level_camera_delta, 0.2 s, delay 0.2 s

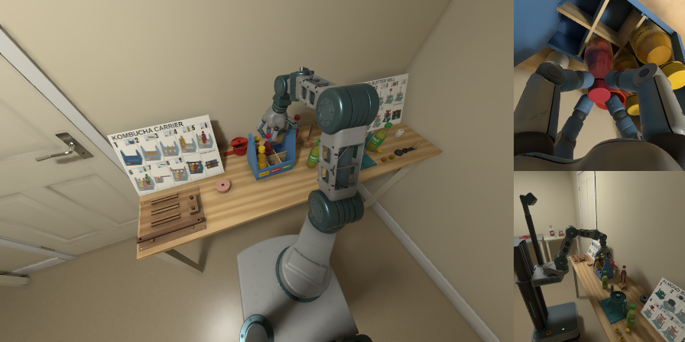R 60 549 630, -17 98 13, -98 -16 -12, 29, tips 0 -23 156, 23 0 156, 0 24 157, -25 0 157. Base. Camera 733, 0 80 60, 100 0 0

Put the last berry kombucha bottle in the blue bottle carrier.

R500495500500500500502t500499500i501500500m500501500r499500500
